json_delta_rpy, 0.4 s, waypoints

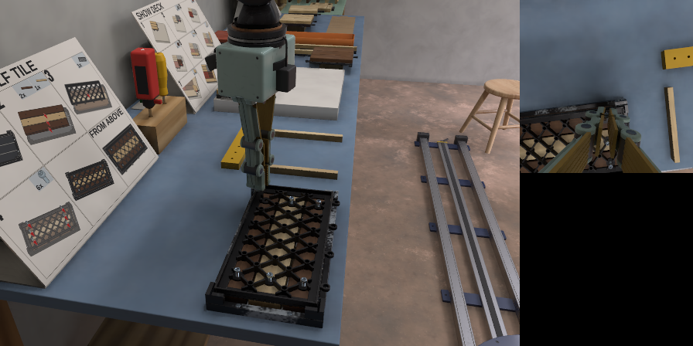R 717 77 38, 0 -1 -100, -26 -96 1, 7. Camera 563 777 452, 18 -85 -50, -98 -21 -1

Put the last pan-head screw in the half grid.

{"arm": {"position": {"x": -3.4, "y": 1.3, "z": -0.1}, "rotation": {"roll": 0.5, "pitch": 0.0, "yaw": 0.0}, "grip": 0.00}}
